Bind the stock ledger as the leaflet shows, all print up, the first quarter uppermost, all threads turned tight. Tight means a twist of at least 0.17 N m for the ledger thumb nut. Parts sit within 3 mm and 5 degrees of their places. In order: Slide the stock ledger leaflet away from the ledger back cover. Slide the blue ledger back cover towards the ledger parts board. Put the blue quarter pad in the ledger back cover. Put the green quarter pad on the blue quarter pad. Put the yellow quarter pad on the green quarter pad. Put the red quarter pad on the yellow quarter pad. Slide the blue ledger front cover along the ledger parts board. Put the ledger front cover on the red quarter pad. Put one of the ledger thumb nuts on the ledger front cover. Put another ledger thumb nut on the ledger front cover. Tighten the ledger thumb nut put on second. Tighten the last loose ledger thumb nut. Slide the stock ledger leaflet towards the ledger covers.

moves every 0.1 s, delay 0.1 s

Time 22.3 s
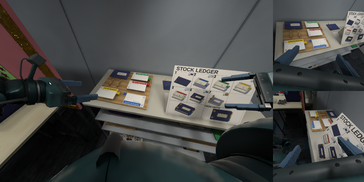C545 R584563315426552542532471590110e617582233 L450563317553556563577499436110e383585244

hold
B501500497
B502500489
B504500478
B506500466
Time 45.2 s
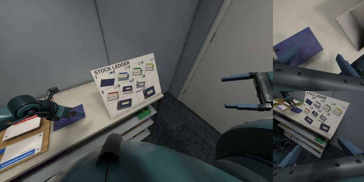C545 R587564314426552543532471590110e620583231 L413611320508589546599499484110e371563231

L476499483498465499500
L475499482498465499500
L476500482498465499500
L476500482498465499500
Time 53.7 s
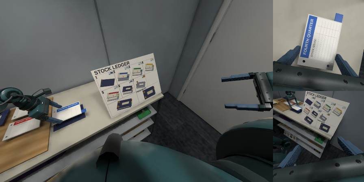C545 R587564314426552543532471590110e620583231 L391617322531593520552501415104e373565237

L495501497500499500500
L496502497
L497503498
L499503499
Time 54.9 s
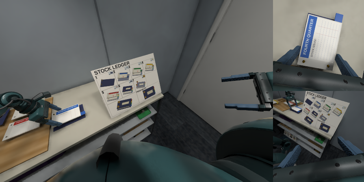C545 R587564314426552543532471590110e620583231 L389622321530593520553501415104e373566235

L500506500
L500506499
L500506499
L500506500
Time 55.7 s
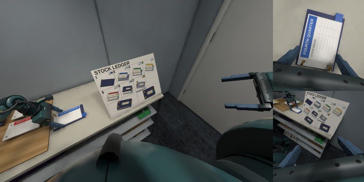C545 R587564314426552543532471590110e620583231 L389627321531593520553501415104e373567235

L500500500500500500500
hold
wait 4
L500500500500500500510
hold
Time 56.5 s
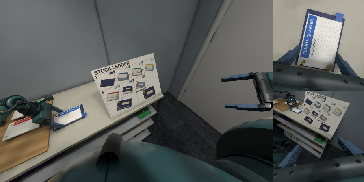C545 R587564314426552543532471590110e620583231 L389627321531593520553501415104e373567235

hold
L500492500
L500480500
L504469501
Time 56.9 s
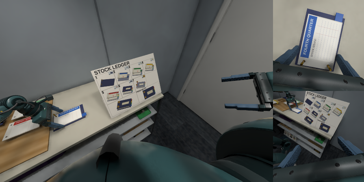C545 R587564314426552543532471590110e620583231 L389626321531593520553501415110e373567235

L511466501500498501500
L523466501499495501500
L534469501498492502500
L541473502498490502500
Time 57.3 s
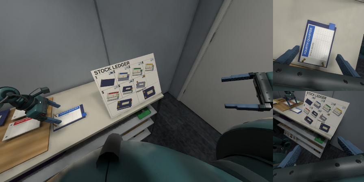C545 R587564314426552543532471590110e620583231 L394613321529593521556501417110e372563235

L545475502498490502500
L546479502498490502500
L548484501498489502500
L550488501497489502500
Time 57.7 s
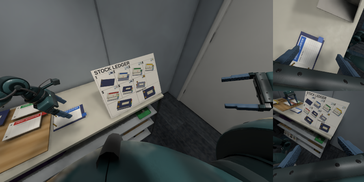C545 R587564314426552543532471590110e620583231 L411602321523595521567501426110e373563240

L551491501497489502500
L551495501497489502500
L550499500497488501500
L549503500497489501500
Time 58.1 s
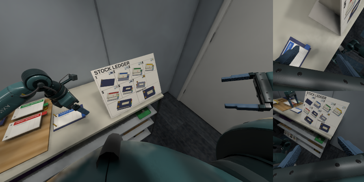C545 R587564314426552543532471590110e620583231 L432599321516597520578501437110e379568254

L547507500498489501500
L540508500498491501500
L529506500498494501500
L516504500499497501500
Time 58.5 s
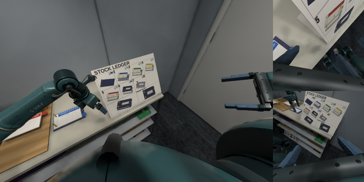C545 R587564314426552543532471590110e620583231 L451601321511598519587500450110e390573267

L506502500
hold
hold
hold
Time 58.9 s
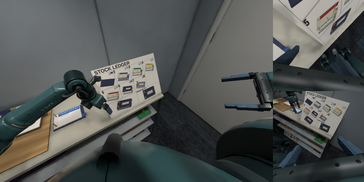C545 R587564314426552543532471590110e620583231 L456602321510598519588500452110e393574270

B500501502
B501505508
B503509516
B504514525
B505518532
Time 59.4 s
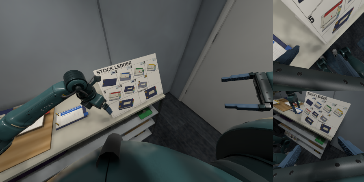C545 R586564314426552542531471590110e619583232 L454602321509598519588501453110e392574269

B506522539
B507526545
B507530551
B508533557
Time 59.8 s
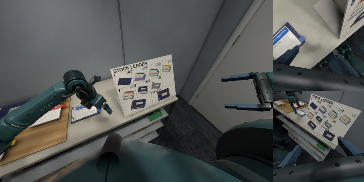C545 R582563318425552541530471591110e616582236 L450601323509598519589500454110e389573270

B508535561
B508536565
B509538567
B509540570
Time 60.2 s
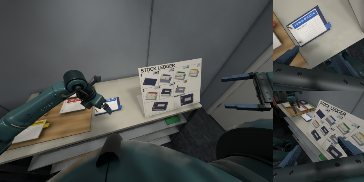C545 R577561314425552541529471591110e612580233 L445599318509598519589500455110e384571264

B509540570
B509540570
B509539568
B509538566
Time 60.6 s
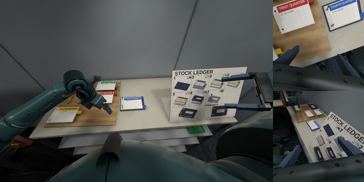C544 R579557318425552540529471591110e615576237 L447595320509598519590500455110e387567267

B509537564
B508535562
B507532557
B507529551
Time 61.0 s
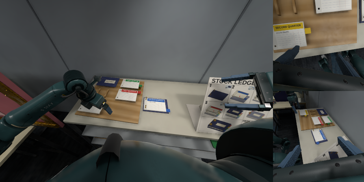C544 R582563316425552541530471591110e616581235 L450601321509598519589500454110e389573268

B507526545
B506522538
B505518532
B504513525
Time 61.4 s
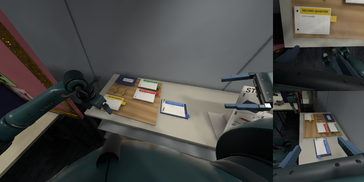C545 R583565317425552541530471591110e617584235 L451603321509598519589500454110e390575268

B502509517
B501505508
hold
hold
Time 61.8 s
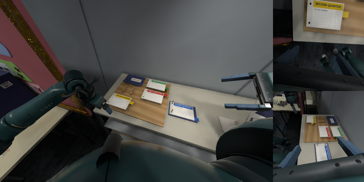C545 R582564312426552543532471590110e615583230 L450603319510598519588500453110e388575268

hold
hold
hold
R500501501
R498503503499501500500
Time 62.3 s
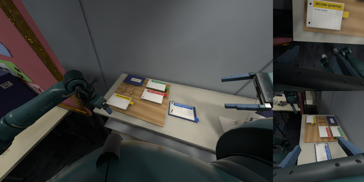C545 R583564313426552543532471590110e615583230 L451603320510598519588500453110e388575268

R496507507497502501500e500501505
R492512512494503501500e499504510
R489516517492504501500e499505514
R486520520491505500500e499505516
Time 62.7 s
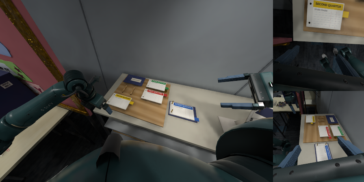C545 R581567315427553542534475591110e615584232 L451603320510598519588500453110e388575268

R483524523490506500500e499506518
R479526524489506499500e498506521
R476527525489507498500e497506522
R474528525490507497500e497505523
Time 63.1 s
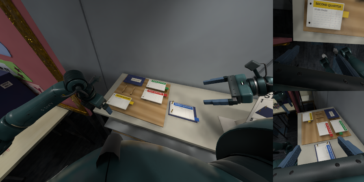C545 R574577325430559540541489590110e615586240 L451602320510598519588500453110e388575268

R473528524491507497500e497504523
R473526522491507496500e498503523
R474525520493508496500e497502522
R475523517494507495500e497501520
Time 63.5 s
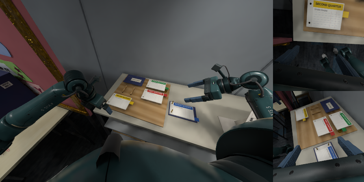C545 R563589335436568537550499587110e613588250 L451603320510598519588500453110e388575268

R477520514496506495500e497500519
R479516512497505496500
R483514510498505496500
R487511507499504497500
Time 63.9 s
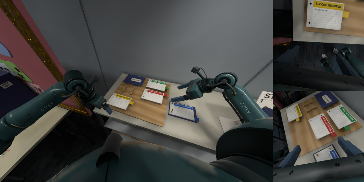C545 R553597341445574538558502582110e612588258 L451603320510598519588500453110e388575268

R491508505500503498500
R494504503
hold
R499501500
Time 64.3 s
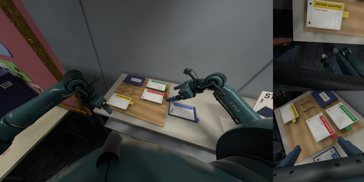C545 R549601343449576539561500579110e611588262 L451603320510598519588500453110e388575268

R500500500500500499500
R500500500
hold
R498502507499499500500
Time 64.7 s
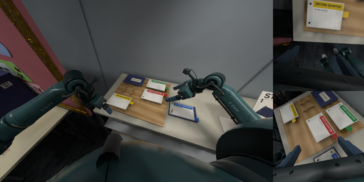C545 R549601344450577540561500579110e611588262 L451603320510598519588500453110e388575268

R494504517499497499500
R490507529498495497500
R487508538498494496500
R486509543498493496500
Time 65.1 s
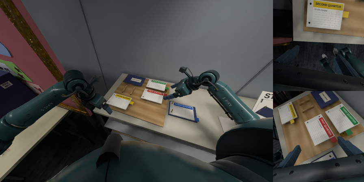C545 R546603350450578536558500581110e609587270 L451603320510598519588500453110e388575268

R485509544498493496500
R484508544498493496500
R484507545498493496500
R485508545498493496500
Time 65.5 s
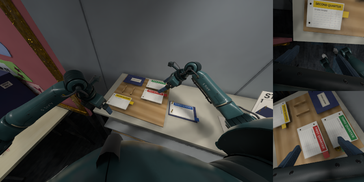C545 R541606368451583528550500587110e598586289 L451603320509598519588500453110e388575268

R485509545498492495500
R486511543498493495500
R486511541499494496500
R488510534499495497500
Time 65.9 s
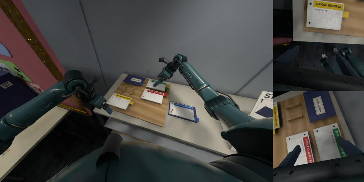C545 R535610387454586520541501591110e581579306 L451603320509598519588500453110e388575268

R492507525500496497500
R495504514
R498502505
hold
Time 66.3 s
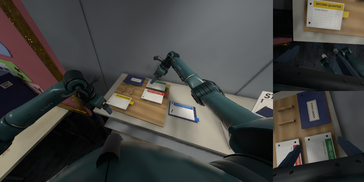C545 R532613398456588516535500594110e569571315 L451603320510598519588500453110e389575268

R500501500500500500500
hold
hold
hold
Re495504499
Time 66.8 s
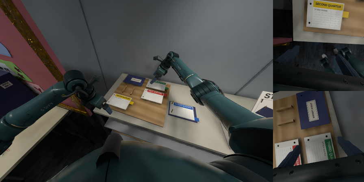C545 R532614398456588516535500594110e569570315 L451603320510598519588500453110e388575268

hold
R499500500e492505499
Re493504500
hold
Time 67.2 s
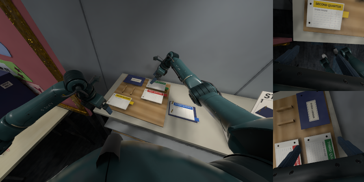C545 R532614398456588516535500594110e567572315 L451603320510598519588500453110e388575268

hold
hold
R502510497
R504519495500501500500
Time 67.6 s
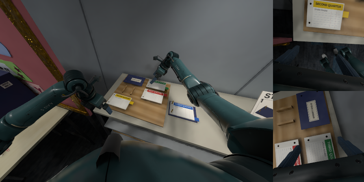C545 R531613398456588516535500594110e565572315 L451602320510598519588500453110e388575268

R504524495500502500500
R503520497
R501517497
R501513499
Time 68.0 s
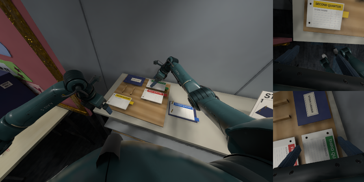C545 R533622396456588517537500593110e567577313 L451602320510598519588500453110e388575268

R500508500
hold
hold
hold
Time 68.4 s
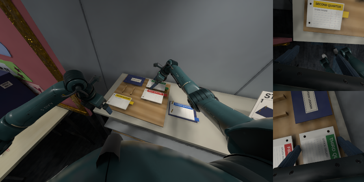C545 R533625396456588517537500593110e567578312 L451602320510598519588500453110e388575268

hold
R500500500500500500485
hold
hold
hold
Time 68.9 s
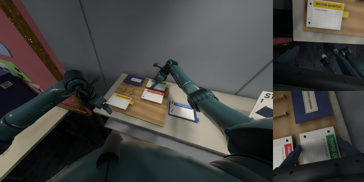C545 R533625396456588517537500593104e567578312 L451602320510598519588500453110e388575268

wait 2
R500498500
R500488500
R501477499
R505472492
R511475482
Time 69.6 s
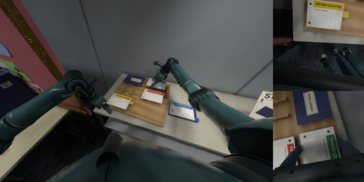C545 R533621396456588517537500593104e568577312 L451602319510598518588500453110e388575268

R519485470e528519479
R524495461500499501500
R527501457
R528501456499498500500
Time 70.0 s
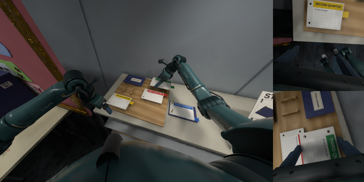C545 R540614385456588518537499593104e579584304 L451603320510598518588500453110e388575268

R527501456
R527501456e532509463
R528502456e531507461
R529502456499499500500e531503459
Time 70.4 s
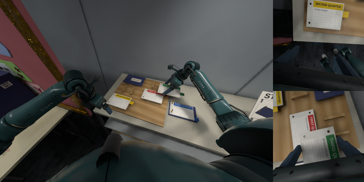C545 R551614366456588517535499594104e595589289 L451603320510598518588500453110e388575268

R528504456e530499457
R528506456e527498455
R527509458499499501500e522498455
R525509461e516498458
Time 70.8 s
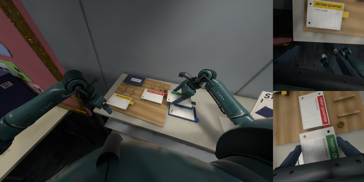C545 R562615348457589516534499594104e607589271 L451603320510598519588500453110e388575268

R519508470500499500500
R514506479
R508504488
hold
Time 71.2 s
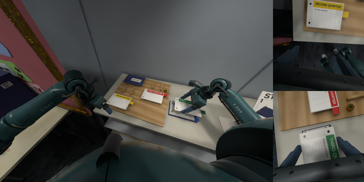C545 R570618335456588516533500594104e612589256 L451603320510598519588500453110e388575268

hold
hold
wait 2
R498500501
R496501502
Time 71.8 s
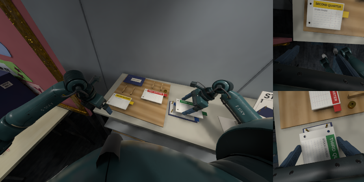C545 R571619334456588515533500595104e612589255 L451603320510598519588500453110e388575268

R494501503
R494501503
R495501502
R495502502
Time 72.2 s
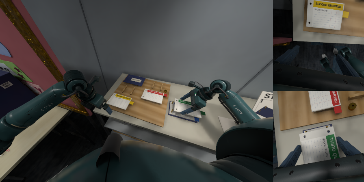C545 R569619335456588515533500594104e612589256 L451603320510598519588500453110e388575268

R494501502
R494501503
R495501502
R496502502
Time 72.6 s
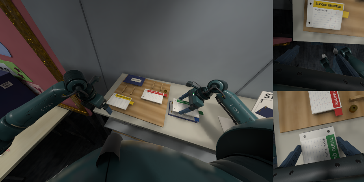C545 R566620336456588515533500594104e611590257 L451603320510598519588500453110e388575268

R496502502
R497503501
R499503500
R500503500
